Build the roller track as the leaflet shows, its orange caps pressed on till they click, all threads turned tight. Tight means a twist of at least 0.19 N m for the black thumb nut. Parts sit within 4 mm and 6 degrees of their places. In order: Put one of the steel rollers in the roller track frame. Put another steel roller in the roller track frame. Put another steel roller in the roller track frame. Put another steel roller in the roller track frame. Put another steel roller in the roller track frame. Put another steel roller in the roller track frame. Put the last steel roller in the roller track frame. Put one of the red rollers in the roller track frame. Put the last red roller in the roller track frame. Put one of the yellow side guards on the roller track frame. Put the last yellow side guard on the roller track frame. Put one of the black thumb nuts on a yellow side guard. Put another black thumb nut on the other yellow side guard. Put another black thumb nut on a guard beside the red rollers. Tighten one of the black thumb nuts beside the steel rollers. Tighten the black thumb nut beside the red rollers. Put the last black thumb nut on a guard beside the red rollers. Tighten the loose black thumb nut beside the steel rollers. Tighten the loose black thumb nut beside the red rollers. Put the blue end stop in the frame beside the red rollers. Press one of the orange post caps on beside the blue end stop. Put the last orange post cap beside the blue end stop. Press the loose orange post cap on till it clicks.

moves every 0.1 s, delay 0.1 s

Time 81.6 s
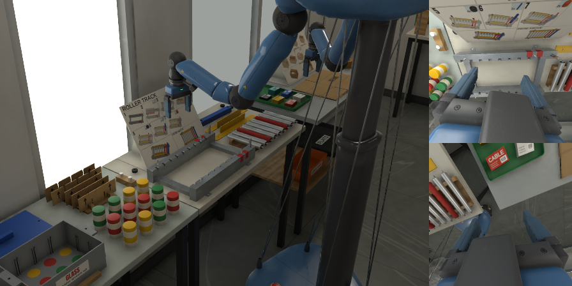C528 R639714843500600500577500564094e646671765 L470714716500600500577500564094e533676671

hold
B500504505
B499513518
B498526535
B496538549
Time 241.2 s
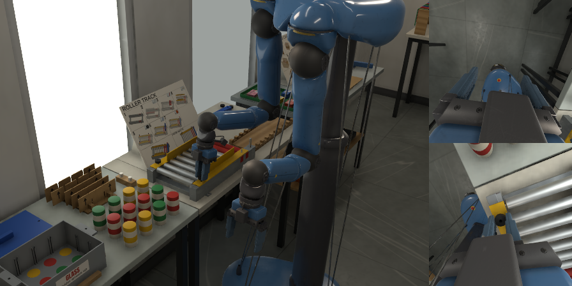C528 R495753650490599490431500572023e564702703 L526738534489599487424500565094e583702601

R500503500
hold
hold
hold
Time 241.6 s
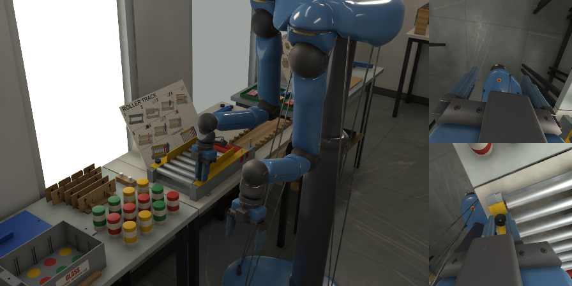C528 R495754650490599490431500572023e564702703 L526738534489599487424500565094e582702601

R499500500
hold
hold
hold
R500500500
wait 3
R500500500500500500511
hold
hold
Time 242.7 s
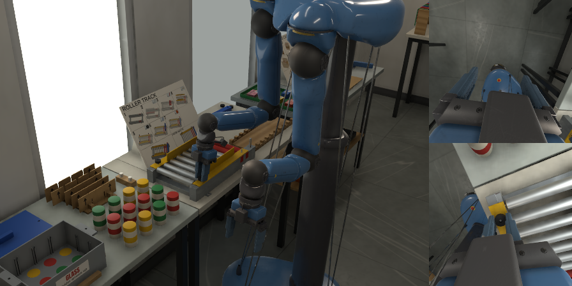C528 R495754650490599490431500572023e564702703 L526738534489599487424500565094e582702601

hold
hold
hold
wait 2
R500489500
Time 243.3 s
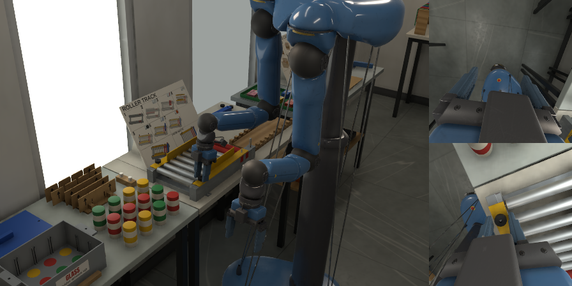C528 R495754650490599490431500572034e564702703 L526738534489599487424500565094e582702601

R500479500
R499476499
R500478500
R500487500
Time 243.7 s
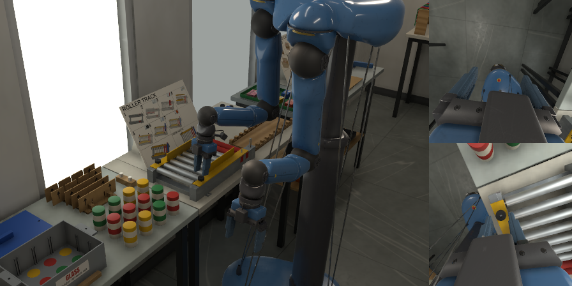C528 R495744650490599490431500572034e563702702 L526738534489599487424500565094e582702601

R500496500
hold
hold
hold
B498497499
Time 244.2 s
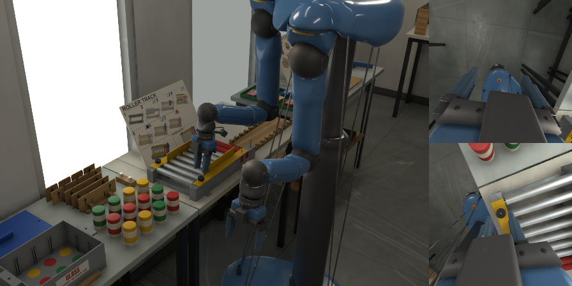C528 R495743650490599490431500572034e563702702 L526738534489599487424500565094e582702601

B495491496
B492483493
B489477491
B485471489
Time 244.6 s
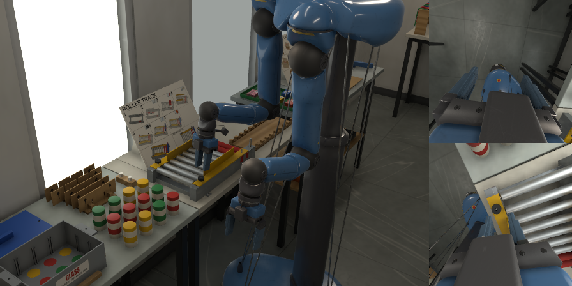C528 R497743658490599491432500574034e566702709 L526739542489599488425500567094e584702608

B483466487
B481462485
B479460484
B478459483
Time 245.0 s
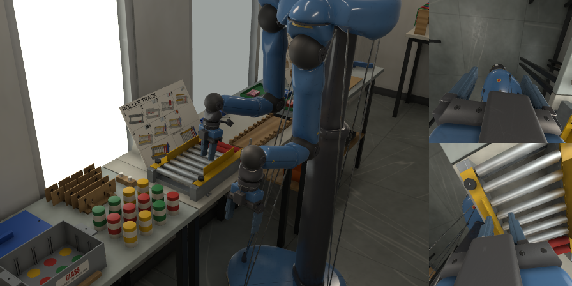C528 R503743680490599491436500577034e575702728 L527738563488599488428500570094e588702625

B478457482
B478457482
B478458483
B479460484
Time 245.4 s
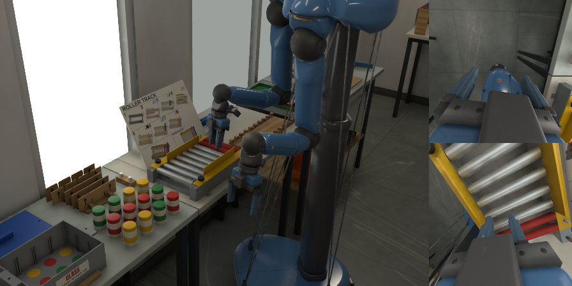C528 R512743705489599492440500580034e586702748 L530738586488599488432500574094e593702646

B481462485
B483467487
B486472489
B489477491
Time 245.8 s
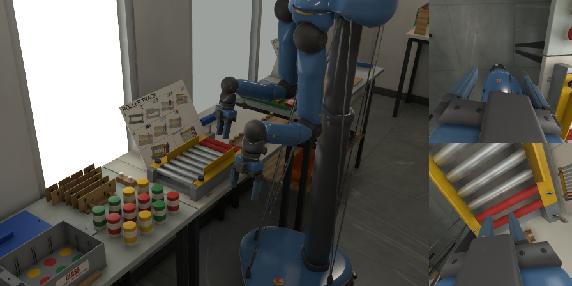C528 R520743724489599492443500582034e595702765 L533738605487599489436500576094e598702661

B492483493
B495490495
B498496498
hold
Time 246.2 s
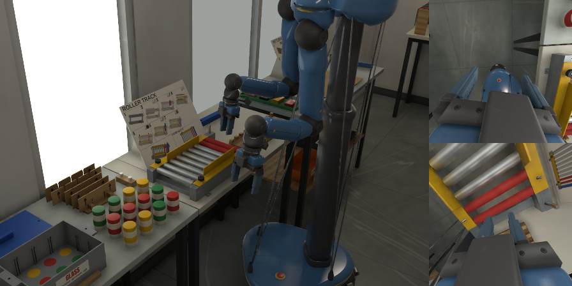C528 R523743731488599492445500583034e599702770 L533738612487599489437500577094e600702667

hold
hold
hold
hold
